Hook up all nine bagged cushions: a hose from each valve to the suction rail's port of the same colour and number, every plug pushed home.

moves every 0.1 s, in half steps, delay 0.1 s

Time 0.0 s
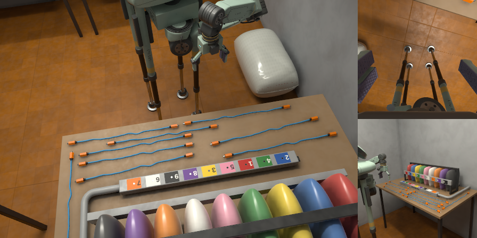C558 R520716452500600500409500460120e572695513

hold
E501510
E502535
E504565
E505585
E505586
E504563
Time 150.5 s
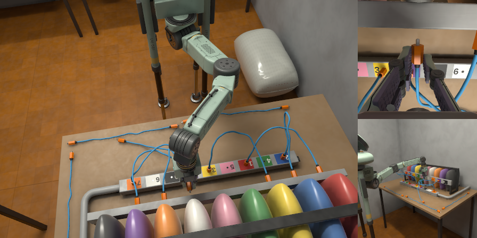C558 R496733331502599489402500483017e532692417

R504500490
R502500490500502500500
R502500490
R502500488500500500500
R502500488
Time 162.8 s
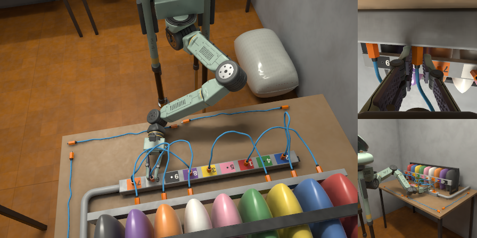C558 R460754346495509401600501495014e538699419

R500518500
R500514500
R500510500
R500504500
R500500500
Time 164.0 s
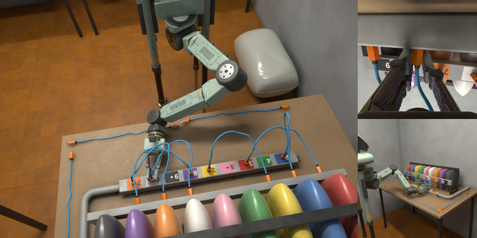C558 R460754346494511401600501495014e538698419

hold
R500500500500500500515
hold
hold
hold
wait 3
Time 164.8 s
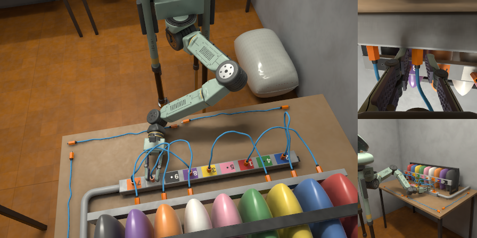C558 R460754346494511401600501495030e538698419

hold
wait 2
R502492529
R503486559
R507478588
R507478598502498502500e514486512
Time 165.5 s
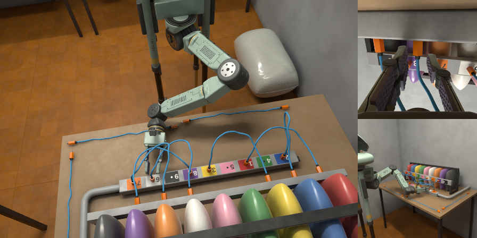C558 R461752357494511401600501494029e541696421

R498480579514498514500
R493480545528496529500
R503472519542492541500
R519462511551488548500
R529458519555482551500
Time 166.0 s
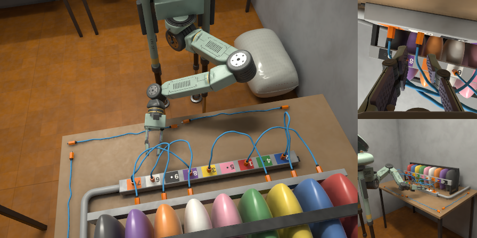C558 R461746368494533406597524502029e548694427

R536464532555478549500
R537478548555474547500
R541488561556468545500
R544498572556462541500e537510548
R541506577555460537500e532512543
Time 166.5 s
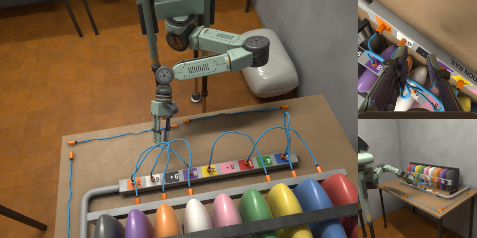C558 R472739382490574434570552548029e566693447

R541508573556454533500
R539508563556450529500
R540506557555444525500
R544504557555440521500e511496522
R551504565552436516500e513490532
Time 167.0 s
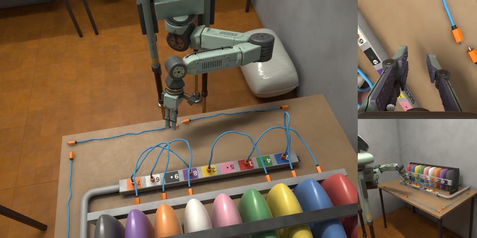C558 R482740398489594467529534589029e570696453

R558508572549432512500e519492546
R558536570540436506500e528506557
R553564563530446503500e525516559
R536570542518468501500
R515556519
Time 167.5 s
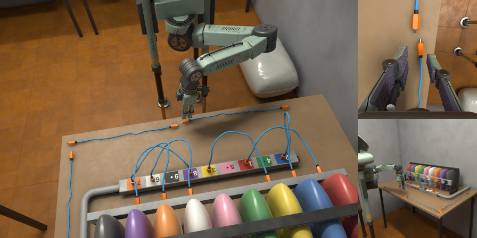C558 R496750416489599497473500596029e577698469

R503532505502498498500
R502512500
hold
hold
R500514500e500498498
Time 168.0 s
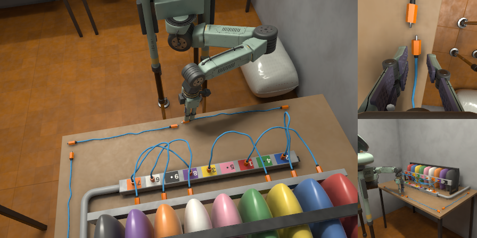C558 R496755417490599498472499596029e577701469

R502530498
R502542498
R502546500
R500534500
R500522500
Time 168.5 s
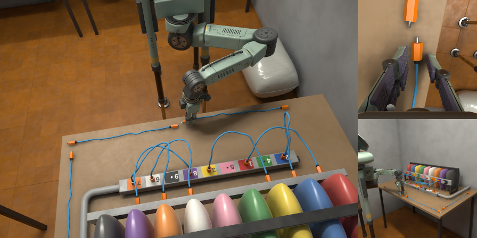C558 R497764417490599498472499596029e578704469

R500510500
hold
hold
R500500500500500500470
hold
hold
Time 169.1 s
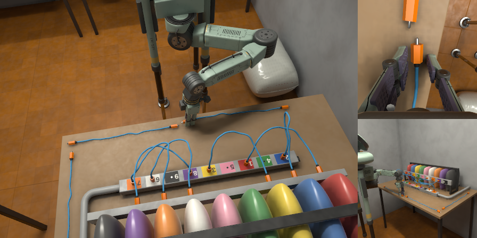C558 R497766417490599498472499596029e578706469

hold
hold
hold
hold
hold
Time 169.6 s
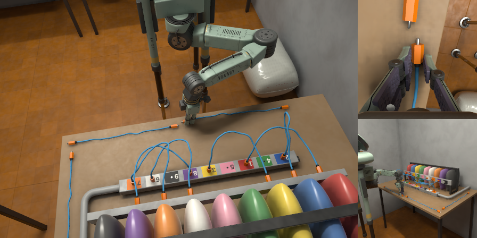C558 R497766417490599498472499596017e578706469

hold
hold
R500472498
R507442493e497466504
R527426472498502498500
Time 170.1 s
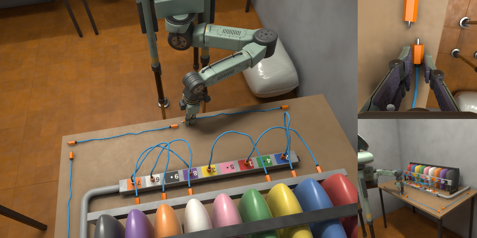C558 R497762416490599497472500596016e578702469

R546426449499504496500
R566452425493510491500
R578480413487518482500e495480493
R578496413476530470500e495480493
R576498417466540458500e494474499
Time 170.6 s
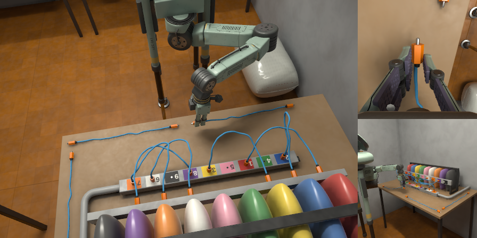C558 R510749402496600493480506598016e577697469

R559498434463544454500e498474510
R549498447461546451500
R537498457461548451500
R534500461461548451500
R528498464463548452500
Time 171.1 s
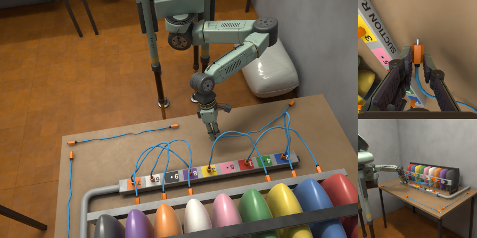C558 R525749385525587459527535590016e577692471

R526496466463548452500
R522498463463548454500
R520498463463548454500
R517500468463550452500
R512500476463550454500
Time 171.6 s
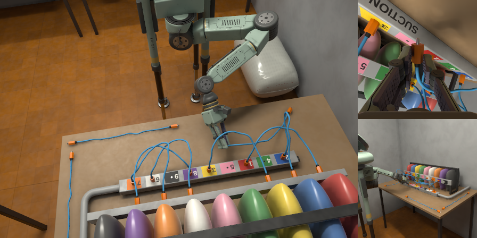C558 R533748374529550419579535550016e580695484

R507500479461550453500
R501500480463548454500
R498506463470542459500
R496512445477532468500
R496512449488518484500
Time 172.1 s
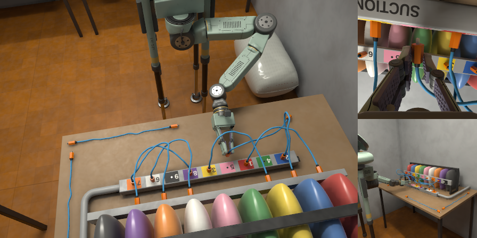C558 R535748367507517402599510509016e582708495

R496510461
R497504479
hold
hold
hold
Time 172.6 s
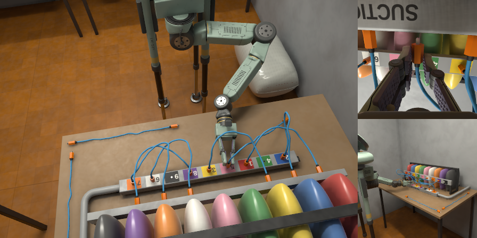C558 R534750358500511401600503501016e582714490

hold
hold
hold
R500504500498500498500
R500508500
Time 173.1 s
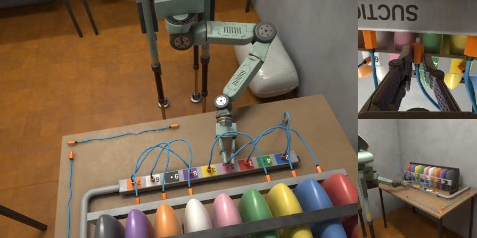C558 R534750358500511401600503501016e582714490

R500510500
R500510500
R500510500
R500512498
R500514498
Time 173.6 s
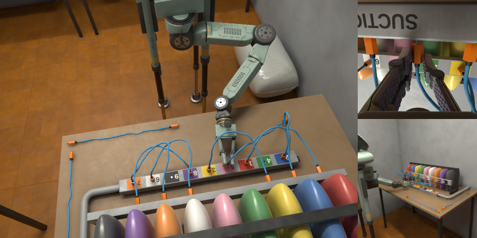C558 R534752358501510401600502501016e582718490

R500516498
R500520498
R500522498
R500524498
R500528498
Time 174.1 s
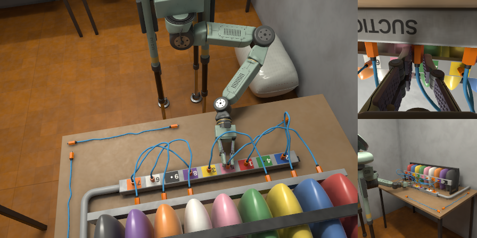C558 R534753358501509400600502501016e582720491

hold
hold
R500514498
R500510498
R500506498
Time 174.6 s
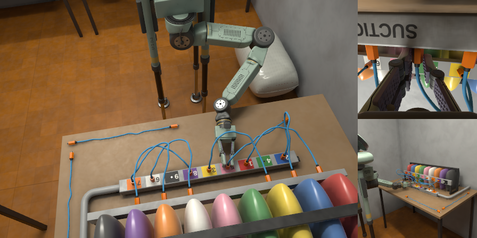C558 R534754358501509400600502501016e582720491

R500500498
R500498498
hold
hold
hold
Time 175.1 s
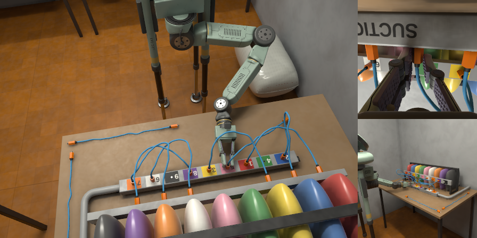C558 R534754358500511401600502501016e582719490

R500496500500500500513
hold
hold
hold
hold
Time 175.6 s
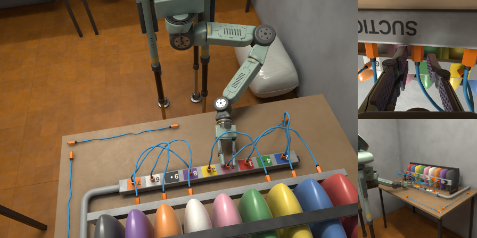C558 R534753358500511401600502501030e582718490

R500502500
hold
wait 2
R500494526
R499488557
R501482583501500506500
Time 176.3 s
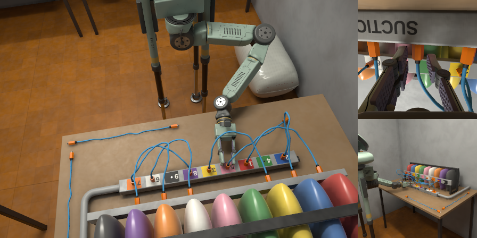C558 R534753362500511401600502501030e582718492

R502478589503498517500
R506480568513494545500
R509484536521490574500
R514488514525486587500
R515486508526482591500
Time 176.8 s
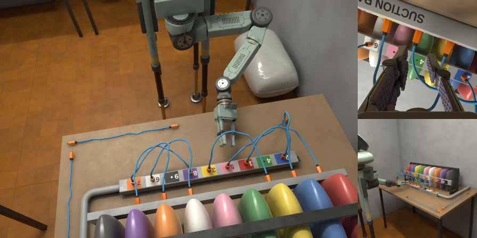C558 R536748378499524403588547511030e580709513

R515484506527476589500
R516486504528474583500
R516486502528470583500
R518486503529464584500
R518486503530460582500e480408485
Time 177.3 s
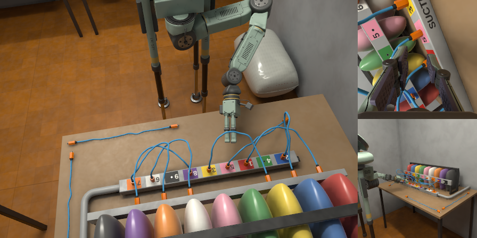C558 R541744379496546411522587544030e578692514

R516486502530458578500e482422487
R518486503529454573500e493474495
R517486505529452573500e502506500
R519488507531448572500e509526495
R519488507532446570500
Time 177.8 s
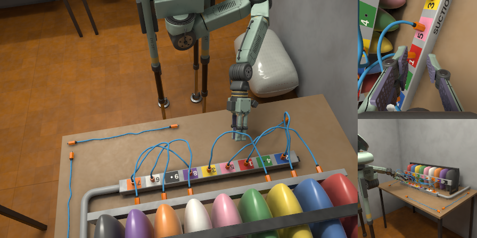C558 R546740381493565424444560557030e577685512

R519492507532442566500
R521492509531440561500e497482481
R525492510531436560500e495474483
R527492510532434556500e499490480
R526494512532432552500e503502478
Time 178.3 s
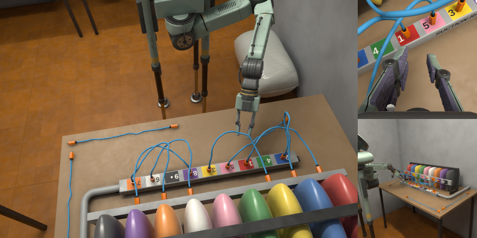C558 R551738383490579439403506524030e577683509

R528496515533428550500e499490480
R532496515533424548500e501496478
R534496515532424543500e501496480
R538498518532420541500e503504480
R539500522533418537500e501498482
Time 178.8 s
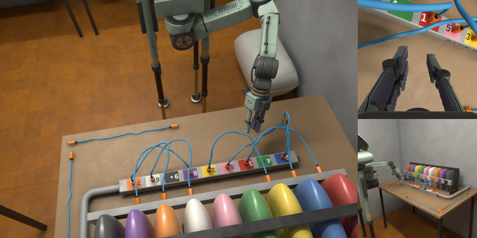C558 R559737387488590457418467454030e577682503

R543502525533416534500e502506484
R547504525532414531500e500496486
R552504528530414527500e502502490
R560504534529414523500e501500494
R573506540529410523500e496490499
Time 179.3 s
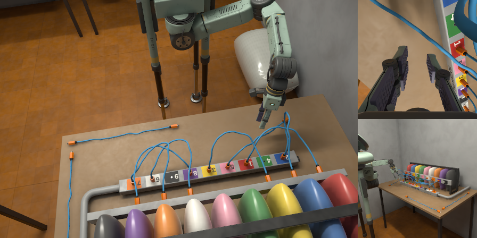C558 R574737395487596476496475403030e578683500

R584506545527410520500e497494506
R595508551524416516500e502512512
R601516554519422511500
R590542548513438508500
R574568542509454505500
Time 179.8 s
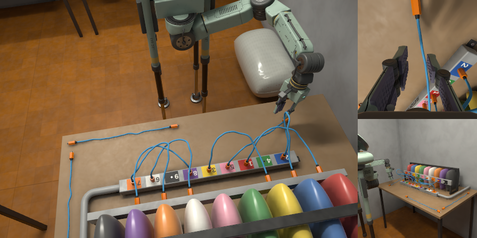C558 R596740407487598485561496421030e578684502

R545574525504474503500e508530511
R517556509e505520505
R504530503500500498500
R500512500
hold
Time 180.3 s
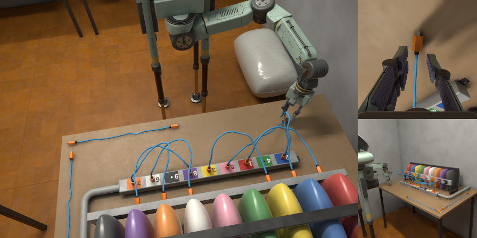C558 R604754411487598486573500432030e579690504

hold
hold
hold
R498512498497508504500
R496526497495514507500
R498540498495514505500
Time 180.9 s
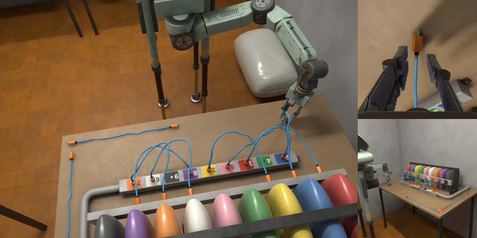C558 R604756411485598485570500429030e579691504

R498544500495510503500
R500536500
R500522500
R500510500
hold
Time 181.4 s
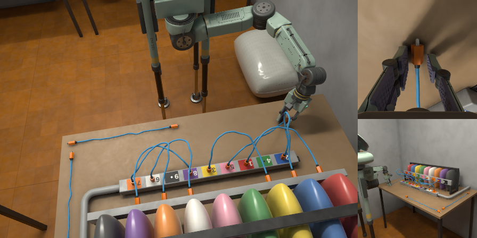C558 R603764411482597484566500425030e581698505

hold
hold
hold
R500500500500500500470
hold
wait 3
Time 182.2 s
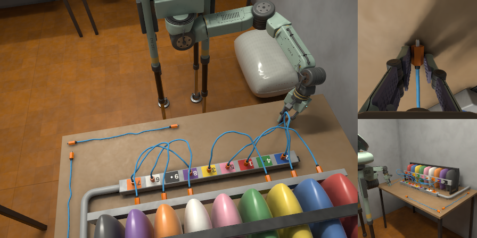C558 R603765411482597484566500425018e581699505

hold
hold
hold
hold
hold
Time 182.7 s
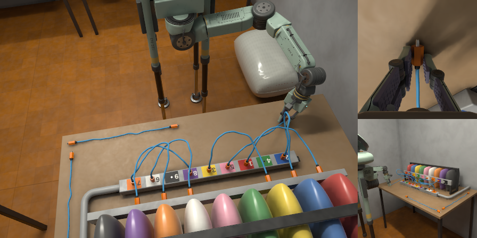C558 R603765411482597484566500425016e581699505

R500472500e498482498
R498442498500504500500e494464497
R495408493498516498500e491452491
R487390490499528496500
R480384483499534494500
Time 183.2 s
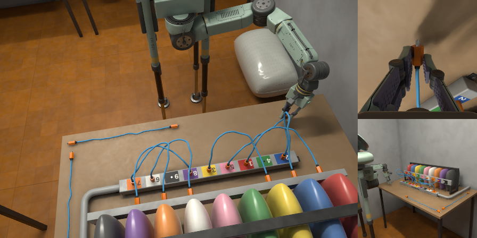C558 R603754411482597484562499422016e580692504

R475386478499538492500e489452470
R472384473497542491500e485448463
R470386473497542493500e484448459
R466392470497544493500e483454455
R459396463497546491500e480456448
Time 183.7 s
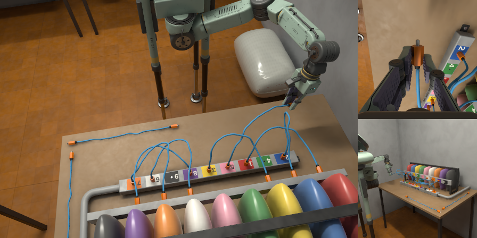C558 R596719404483598488527493404016e575677493

R442412455498546490500e483472441
R428426444498548490500e486488431
R417452434497548491500e487494429
R411472432497548491500e482490430
R406486429497548491500e476488432
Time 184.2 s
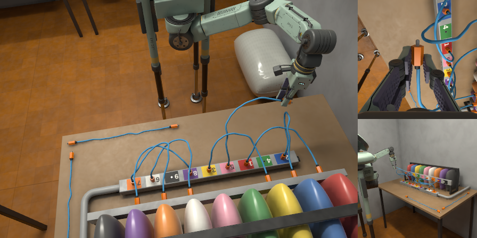C558 R580701392487599492487490401016e572672480

R402492428495550491500
R406494429495548491500
R404494426495548491500
R406494429495548491500e459494425
R402494428495548491500e451490424
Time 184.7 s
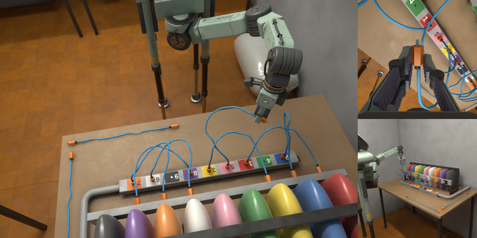C558 R555698373492600494444491417016e564671460

R402494426495546491500e445492423
R404496426495546491500e441498426
R404502426495546491500e435502425
R410514429495542491500e436508431
R428546440495538493500e460522447
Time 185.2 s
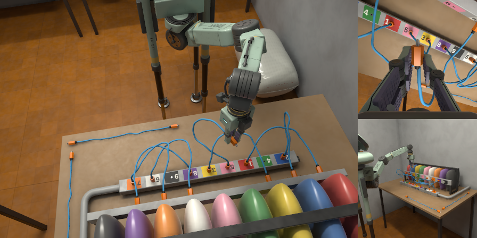C558 R529697353498600493414494449016e549670439

R451582450495538493500e485538463
R479608466497534493500e513550482
R495620477497530495500e526556490
R503616478496518497500e525556494
R506608475e512556486
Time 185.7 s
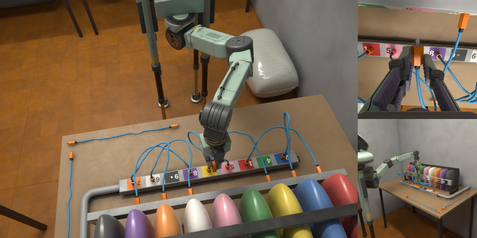C558 R517718341501600491402500480016e545680430

R507572471e495538479
R507530471500500500500e484516483
R505504481
hold
hold
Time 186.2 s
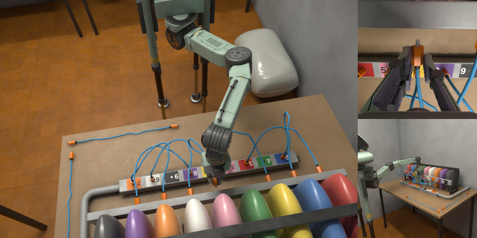C558 R519734334501600491401500484016e544688425

hold
hold
hold
R500500498
R499498494
R500498490
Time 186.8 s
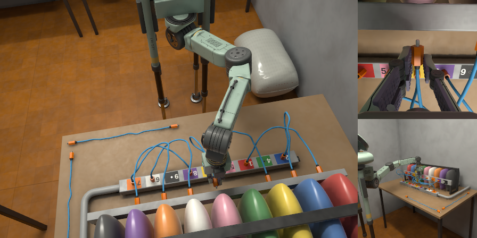C558 R519734334501600490401500483016e544688425

R500500490
R502500490
R502500488
R502500488
R502500488
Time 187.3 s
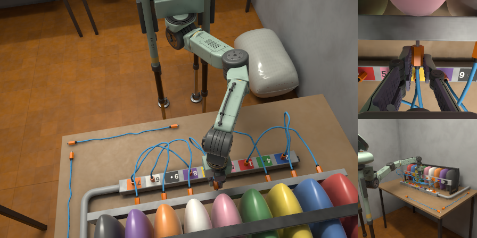C558 R519734331501600490401500483016e541688423

R502500488
R502500486
R502500484
R502502484
R503502482
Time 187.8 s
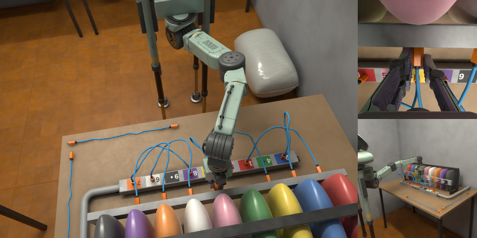C558 R519733329501600492401500483016e538689421

R503502482
hold
hold
hold
R501502492
R501502496
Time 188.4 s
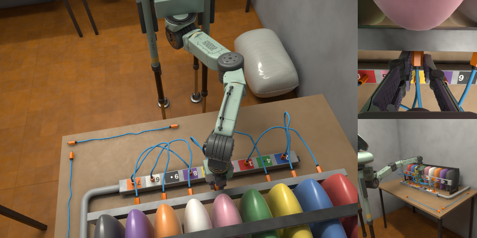C558 R519733328501600491401500483016e537689420

R500502500
R499500504
hold
hold
hold
R500500500500500500500
